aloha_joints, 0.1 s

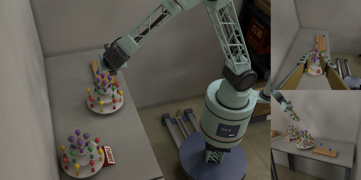R joints 62 23 105 -48 65 123, 150 -710 354, -61 -28 -74, -37 93 -5, 34. Torso joints 50. Base. Camera 1372 -430 1397, -72 -7 -69, -11 99 0
[1.085, 0.403, 1.827, -0.832, 1.127, 2.153, 0.19, 0.050, 0.000, 0.000, 0.000]

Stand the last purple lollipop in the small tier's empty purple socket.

done
